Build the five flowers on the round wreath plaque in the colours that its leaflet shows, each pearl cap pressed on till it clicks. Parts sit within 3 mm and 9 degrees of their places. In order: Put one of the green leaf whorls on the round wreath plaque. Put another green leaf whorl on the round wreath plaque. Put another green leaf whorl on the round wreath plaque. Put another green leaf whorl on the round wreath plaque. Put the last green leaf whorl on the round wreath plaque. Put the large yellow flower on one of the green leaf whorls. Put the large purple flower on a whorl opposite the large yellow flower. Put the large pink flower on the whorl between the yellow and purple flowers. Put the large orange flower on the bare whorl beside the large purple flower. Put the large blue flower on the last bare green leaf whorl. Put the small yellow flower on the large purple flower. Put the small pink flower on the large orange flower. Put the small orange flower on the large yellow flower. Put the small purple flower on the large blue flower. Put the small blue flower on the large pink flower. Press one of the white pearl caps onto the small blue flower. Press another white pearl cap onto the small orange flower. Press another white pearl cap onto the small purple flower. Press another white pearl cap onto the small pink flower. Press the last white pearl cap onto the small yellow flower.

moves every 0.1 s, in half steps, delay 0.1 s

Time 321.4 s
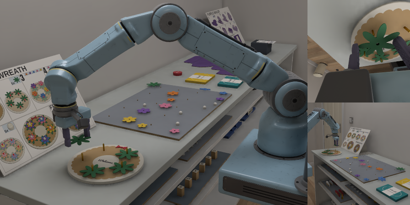C520 R436619505499600500559501581065e510532513

R508540493
R504534498
R503528500
R501522498
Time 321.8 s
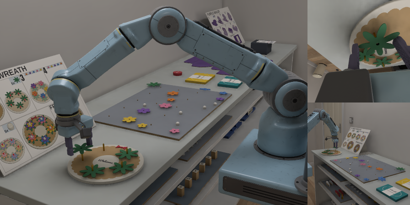C520 R438626504499600500559501581065e509535512

R500522500
R500526500
R500526500
R500520500
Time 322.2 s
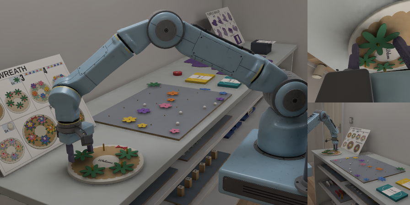C520 R438631503500600500559500581065e507537512

R500510500
hold
hold
R498500499501500498510
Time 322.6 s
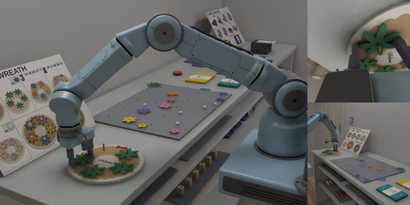C520 R438634503499600500559501581065e506539512

R497500497
hold
hold
hold
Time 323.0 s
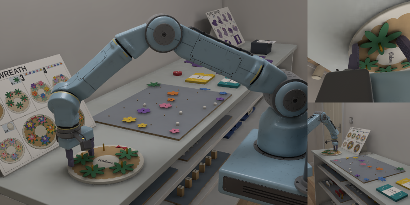C520 R438634503500600500559500581072e506539511

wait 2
R500484500
R502466507
R507448529
R515444555500498500500
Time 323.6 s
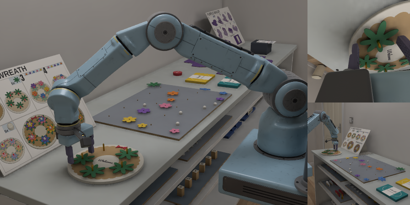C520 R438630504500600500559500581072e507537512

R522460582
R528482599502496501500
R527496607502496501500
R529498608500496500500
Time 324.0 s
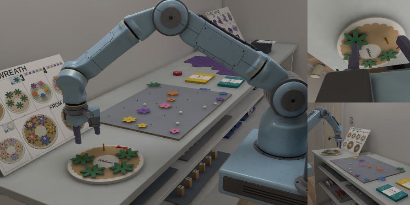C520 R442622520499600501558500582072e512529521

R526500608500494500500
R525500610
R520500609500496503500
R515500609500494503500
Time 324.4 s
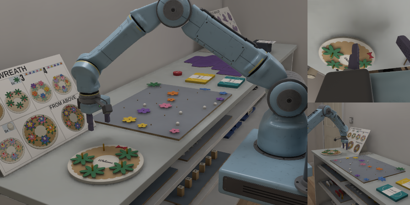C520 R448622543499600501555500584072e516526534

R512500610500494500500
R511500611500494500500
R505500612502494501500
R502500612502496501500e507530565
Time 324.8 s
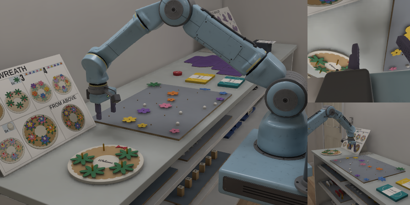C520 R451622567498600501551501586072e519528547

R499500612502496501500
R498500611502496501500
R496502610502496501500
R495506611500496500500
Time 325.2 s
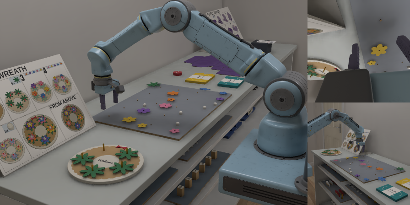C520 R451622591497600501548500588072e520536561

R496510610500496500500
R496514604502496501500
R496520579
R497524549
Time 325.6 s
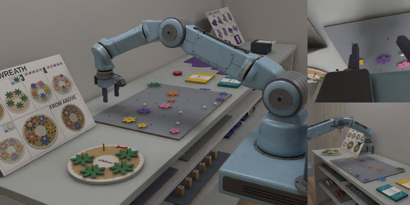C520 R451624615497600502545500589072e519551572

R500516523
hold
hold
hold
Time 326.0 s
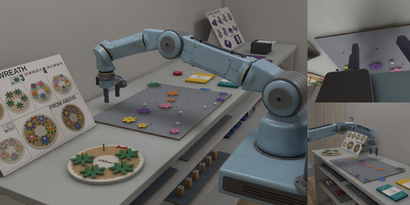C520 R451627621497600502545500589072e518560575

R498500499
B500495500
B500485500
B500474500
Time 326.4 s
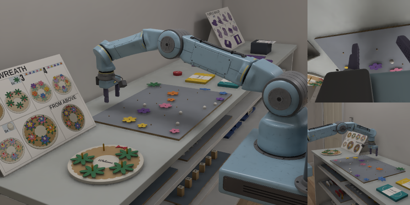C520 R451627622497600502545499589072e518560576

B500464500
B500456500
B500449500
B500443500
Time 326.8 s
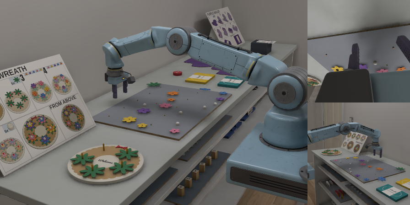C520 R459627637497600502545499589072e525560588

B500437500
B500435500
B500435500
B500436500
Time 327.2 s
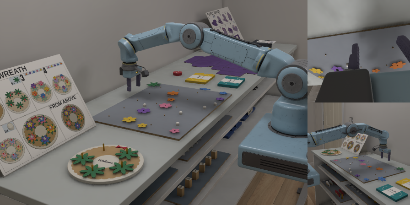C520 R473627660497600502545500589072e539560611

B500438500
B500442500
B500448500
B500456500
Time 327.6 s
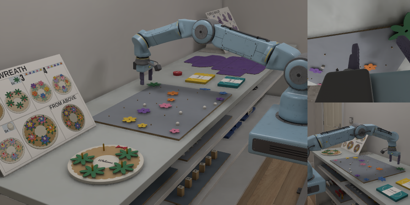C520 R487627683497600502545500589072e553560634

B501465500
B501474500
B499484500
hold
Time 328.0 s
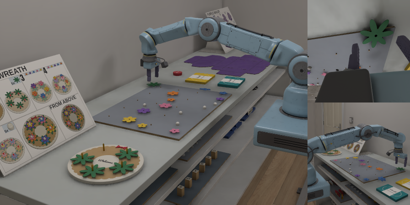C520 R494627695497600502545500589072e560560648

hold
hold
hold
hold
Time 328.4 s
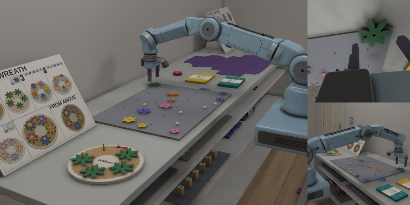C520 R494627695497600502545500589072e561560649

hold
R500502500
R502516504
R505530507500502500500
R503532505
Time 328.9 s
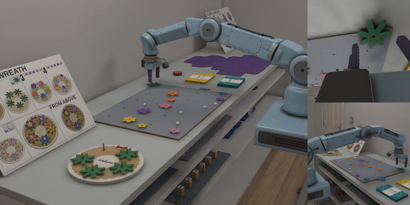C520 R494629696497600502545500589072e561560650

R500526503
R502520501
R502516501
R500508503
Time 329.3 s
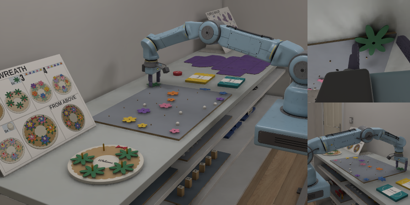C520 R495634697497600502546500589072e561563651

R500502503
hold
R502498501500500500460
R500500500500500500460
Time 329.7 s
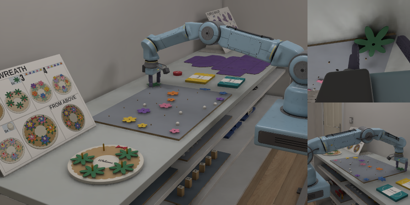C520 R495635697497600502546500589072e561564651

R500500500500500500460
R500500500500500500490
R500500500500500500490
R500500500500500500490
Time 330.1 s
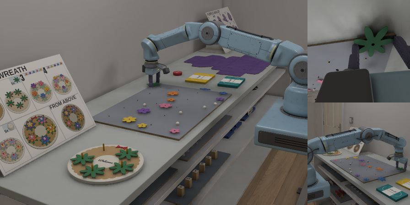C520 R495635697497600502546500589065e561564651

hold
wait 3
R500484500
R500466497
R500442487
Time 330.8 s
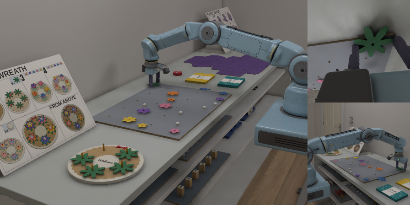C520 R495634697497600502546500589065e561563651

R499430469500498500500
R499436438500496500500
R499460412500494500500
R497480398500494500500
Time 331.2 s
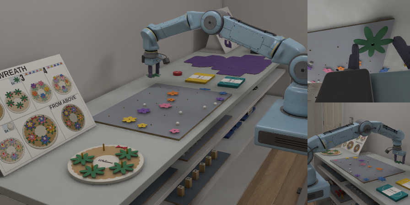C520 R495621690497600502545500589065e563550646

R498492393498494499500
R498500393500492497500
R497500395500492500500
R498498393500492500500
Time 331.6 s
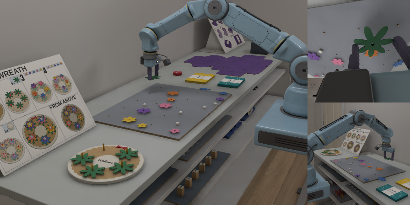C520 R494619668497600502540499592065e564536635

R499500396500492500500
R497502395500492500500
R498500393500492500500
R500500392500492500500
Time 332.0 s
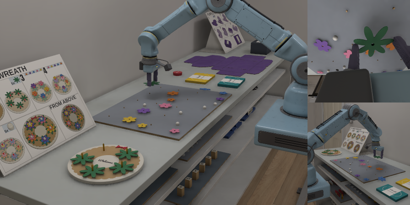C520 R494619645496600502535499594065e564528624

R498500393500492500500
R497500395501492498500
R498500393500492497500
R498500393498492499500
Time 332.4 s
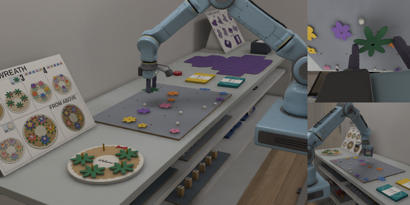C520 R493619622497600502529499596065e563523612

R499500396500494500500
R500500395500494500500
R499500399500494500500e495498455
R499500422
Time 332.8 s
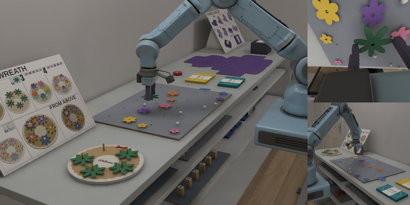C520 R493619598497600502524499597065e562522600

R500500446500498500500
R500500474
R501500493
hold
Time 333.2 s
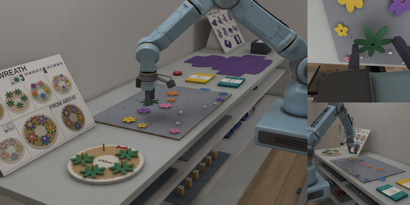C520 R493619586497600502522499597065e561522594

R500500500
B500501500
B500506500
B500516500
B500528500
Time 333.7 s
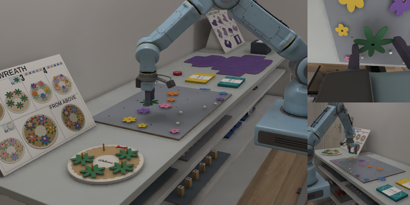C520 R492618586497600502522499597065e561522594

B500539500
B500547501
B500554501
B500560501
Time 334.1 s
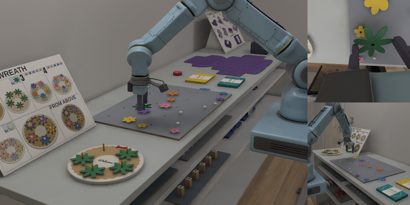C520 R485619572497600502522499598065e553522580

B500563500
B500564500
B500563500
B500560501
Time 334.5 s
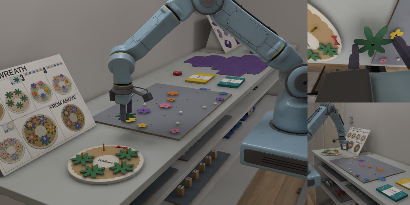C520 R471619549497600502522499598065e539522557

B500554501
B501546500
B501538500
R499500502 B500529500
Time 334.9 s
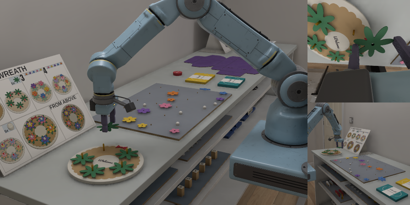C520 R459619528497600502522499598065e527522536

B499517500
hold
hold
hold
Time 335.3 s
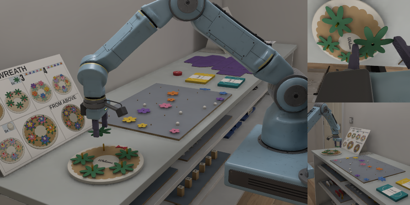C520 R454619520497600502522499598065e523522529

hold
hold
hold
R505518497
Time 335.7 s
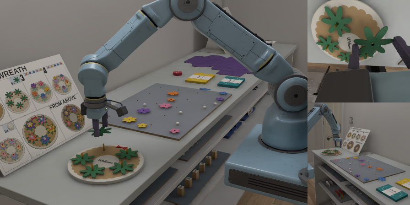C520 R455619521497600502522499598065e523522529

R512536494
R509540495
R505534497
R503526500
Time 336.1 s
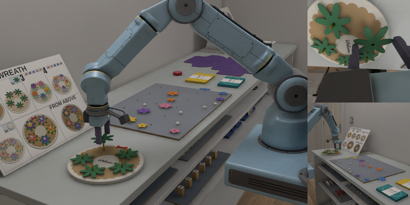C520 R456625520497600502522499598065e522524529

R500520500
R500522500
R500526500
R500526500
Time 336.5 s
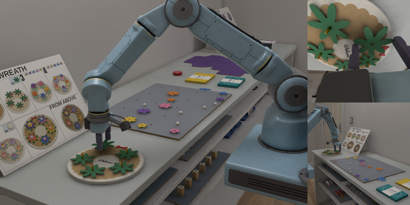C520 R456631520497600502522499598065e520526528

R500520500
R500512500
hold
hold
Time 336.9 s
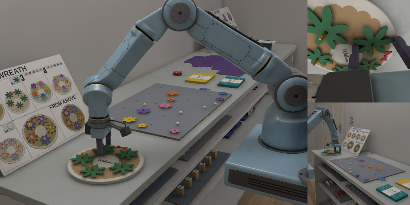C520 R456634520497600502522499598065e518529528

R500500497500500500510
R499500494
R498500496
hold
hold
